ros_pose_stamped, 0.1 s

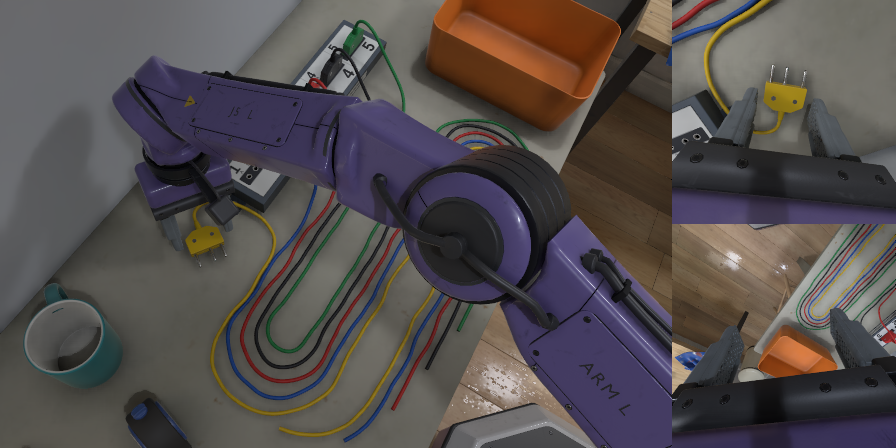R 421 50 359, 0 0 -100, 0 100 0, 94. L 530 565 33, -17 -4 -98, -22 98 0, 55. Camera 203 543 701, 40 -20 -89, -25 -96 10
right_pose: {position: {x: 0.4207, y: 0.0502, z: 0.3593}, orientation: {x: 0.000, y: -1.000, z: 0.000, w: 0.000}}
right_gripper: {position: 0.0940}
left_pose: {position: {x: 0.5302, y: 0.5646, z: 0.0326}, orientation: {x: 0.108, y: -0.990, z: 0.008, w: 0.088}}
left_gripper: {position: 0.0550}

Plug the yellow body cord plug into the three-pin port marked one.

right_pose: {position: {x: 0.4209, y: 0.0504, z: 0.3593}, orientation: {x: 0.000, y: -1.000, z: 0.000, w: 0.000}}
left_pose: {position: {x: 0.5304, y: 0.5648, z: 0.0148}, orientation: {x: 0.108, y: -0.990, z: 0.008, w: 0.088}}
